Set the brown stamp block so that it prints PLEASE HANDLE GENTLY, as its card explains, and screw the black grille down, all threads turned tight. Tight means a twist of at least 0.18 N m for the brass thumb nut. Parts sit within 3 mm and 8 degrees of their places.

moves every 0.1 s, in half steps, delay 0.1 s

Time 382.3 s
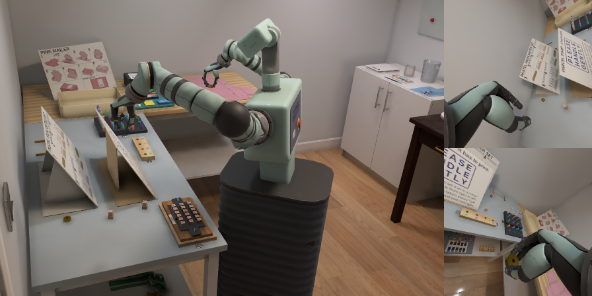C526 R497666758500600500405500531018t513522604i520553606m505553605e581660765 L434639567499600500595501470010t513477605i512445605m505463562e514608515

Lt500507501i500491501m500499506
Lt500518502i503479502m499492526
Lt500528500i506472500m499469540
Lt500526497i506477497m500455534
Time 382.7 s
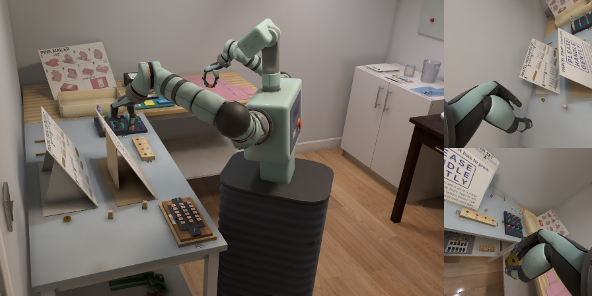C526 R497666758500600500405500531018t513522604i520553606m505553605e581660765 L434639567499600500595501470023t513484606i513434607m505463572e514608515

Li505487497m501458516
Lt500508498m502474502
Lm501488499
hold
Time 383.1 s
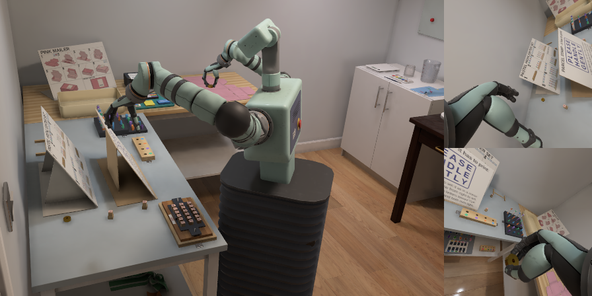C526 R497666758500600500405500531018t513522604i520553606m505553605e581660765 L434639567499600500595501470081t513509604i520412605m505415606e514608515

hold
L493502498
L468512493505496503500
L433528486509492503500
